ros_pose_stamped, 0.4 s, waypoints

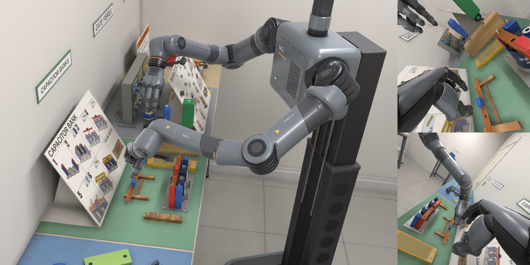R 527 -190 244, 9 19 -98, 42 88 21, 59, tips 17 9 124, 27 84 125, 6 84 125, -13 40 66. L 625 -44 82, 28 -13 -95, 10 99 -10, 21, tips 17 -21 123, 26 -72 125, 6 -44 75, -13 -40 66. Base. Camera 799 1281 1056, -25 -82 -52, -97 25 6
right_pose: {position: {x: 0.5270, y: -0.1896, z: 0.2439}, orientation: {x: 0.219, y: 0.970, z: 0.104, w: 0.022}}
right_gripper: {position: 0.0586}
right_thumb: {thumb_x: 0.0167, thumb_y: 0.0090, thumb_z: 0.1239}
right_index: {index_x: 0.0270, index_y: 0.0842, index_z: 0.1251}
right_middle: {middle_x: 0.0056, middle_y: 0.0840, middle_z: 0.1247}
right_ring: {ring_x: -0.0131, ring_y: 0.0405, ring_z: 0.0662}
left_pose: {position: {x: 0.6250, y: -0.0443, z: 0.0824}, orientation: {x: 0.044, y: 0.987, z: -0.057, w: 0.144}}
left_gripper: {position: 0.0205}
left_thumb: {thumb_x: 0.0167, thumb_y: -0.0208, thumb_z: 0.1234}
left_index: {index_x: 0.0258, index_y: -0.0717, index_z: 0.1248}
left_middle: {middle_x: 0.0056, middle_y: -0.0439, middle_z: 0.0749}
left_ring: {ring_x: -0.0131, ring_y: -0.0404, ring_z: 0.0662}
base: {forward: 0.0000, left: 0.0000, turn_left: 0.000}

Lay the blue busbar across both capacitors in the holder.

right_pose: {position: {x: 0.5273, y: -0.1899, z: 0.2437}, orientation: {x: 0.219, y: 0.970, z: 0.104, w: 0.022}}
right_gripper: {position: 0.0589}
right_thumb: {thumb_x: 0.0166, thumb_y: 0.0082, thumb_z: 0.1234}
right_index: {index_x: 0.0272, index_y: 0.0846, index_z: 0.1251}
right_middle: {middle_x: 0.0056, middle_y: 0.0841, middle_z: 0.1248}
right_ring: {ring_x: -0.0133, ring_y: 0.0403, ring_z: 0.0661}
left_pose: {position: {x: 0.6244, y: -0.0426, z: 0.0500}, orientation: {x: 0.045, y: 0.986, z: -0.055, w: 0.148}}
left_gripper: {position: 0.0158}
left_thumb: {thumb_x: 0.0172, thumb_y: -0.0227, thumb_z: 0.1229}
left_index: {index_x: 0.0260, index_y: -0.0697, index_z: 0.1243}
left_middle: {middle_x: 0.0056, middle_y: -0.0439, middle_z: 0.0743}
left_ring: {ring_x: -0.0132, ring_y: -0.0404, ring_z: 0.0663}
